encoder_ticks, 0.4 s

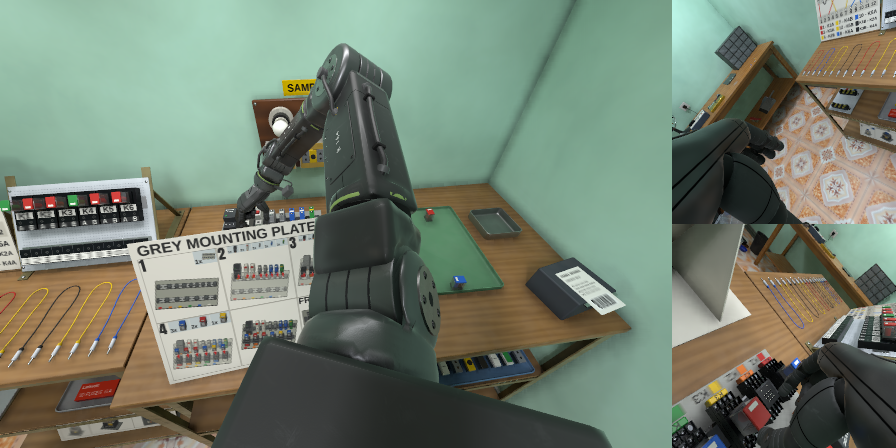R joints -31 117 -23 83 9 39 75, 422 -532 915, 1 -2 -100, 79 61 -1, 21, tips 13 16 104, 13 62 105, 5 36 62, -8 34 54, -18 34 49. L joints 140 61 -123 114 87 -68 52, 506 257 1161, 0 0 -100, -100 0 0, 81, tips 13 10 103, 18 -89 104, 3 -90 105, -11 -90 102, -24 -88 86. Torso joints 731. Base. Head -75 43. Camera 74 -81 1406, 19 -71 -68, -97 -26 0
1700,3376,1791,2991,2150,2486,2901,21,13,16,104,13,62,105,5,36,62,-8,34,54,-18,34,49,3645,2740,652,3349,3042,1272,2642,81,13,10,103,18,-89,104,3,-90,105,-11,-90,102,-24,-88,86,731,0,0,2048,1195,2538

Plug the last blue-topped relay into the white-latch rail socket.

1923,3349,1487,2981,2114,2678,2670,20,13,16,104,13,62,105,5,37,62,-8,34,55,-17,33,50,3644,2739,652,3349,3041,1272,2643,81,13,10,103,18,-89,104,3,-90,105,-11,-90,102,-24,-88,86,731,0,0,2048,1195,2538
